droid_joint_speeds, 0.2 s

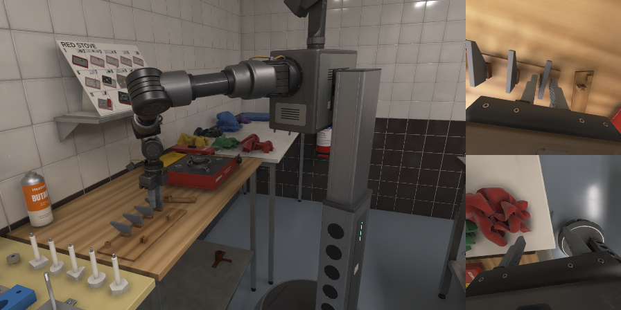R joints 100 59 -118 132 -72 -19 50, 403 -381 133, 16 -7 -98, -93 -34 -13, 76. L joints 89 71 -121 106 -57 -11 -39, 398 508 39, 5 2 -100, 33 -94 0, 26. Torso joints 860. Camera -444 1059 513, 62 -73 -30, -77 -64 -2

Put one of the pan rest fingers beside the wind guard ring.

[0.00, 0.00, 0.00, 0.00, 0.00, 0.00, 0.01, 0.31, -0.01, 0.00, 0.00, -0.01, 0.01, 0.00, 0.00, 1.00, 0.000]
